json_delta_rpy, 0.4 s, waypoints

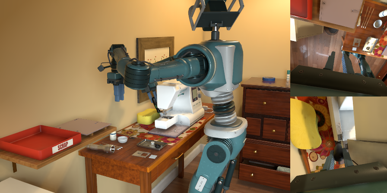R 513 -294 944, -30 -16 -94, -95 -7 31, 25. L 356 329 1098, 0 0 -100, -1 -100 0, 23. Base. Camera -393 1389 1382, 49 -85 -21, -87 -50 -2

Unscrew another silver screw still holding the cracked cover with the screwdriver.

{"right": {"position": {"x": 0.4, "y": -0.4, "z": -2.0}, "rotation": {"roll": 16.7, "pitch": 1.1, "yaw": 48.5}, "grip": 0.00}, "left": {"position": {"x": 0.2, "y": -0.4, "z": -0.3}}}
